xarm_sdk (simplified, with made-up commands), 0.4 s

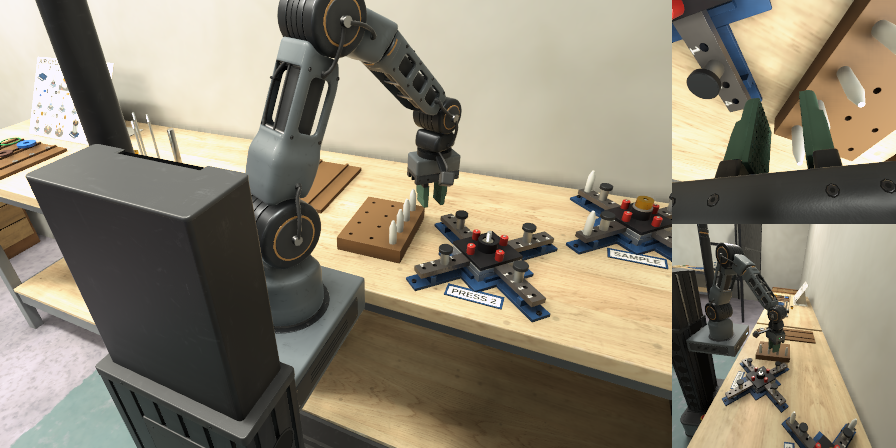R 413 -161 977, -1 -1 -100, -65 76 0, 27. Base. Camera -430 -374 1465, 74 40 -54, 45 -89 -5
arm.set_servo_cartesian([412.9, -160.6, 977.0, 179.9, -0.7, -139.6])
arm.set_gripper_position(241)
base.move(0.0, 0.0, 0.0)

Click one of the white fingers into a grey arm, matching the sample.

arm.set_servo_cartesian([383.2, -104.3, 973.3, 179.5, -0.2, -139.6])
base.move(0.1, 0.0, 0.0)
